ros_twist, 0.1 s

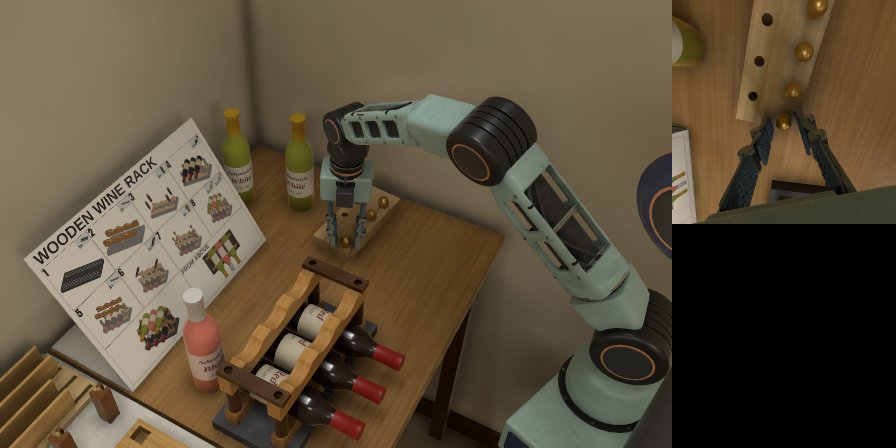R 587 60 51, 0 -1 -100, -72 -69 0, 36. Base. Camera -145 724 1070, 53 -47 -71, -65 -76 0

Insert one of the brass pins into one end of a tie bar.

twist: {linear: {x: -0.001, y: 0.000, z: -0.003}, angular: {x: 0.00, y: 0.00, z: 0.00}}
gripper: {position: 0.015}
cmd_vel: {linear: {x: 0.000, y: 0.000}, angular: {z: 0.00}}
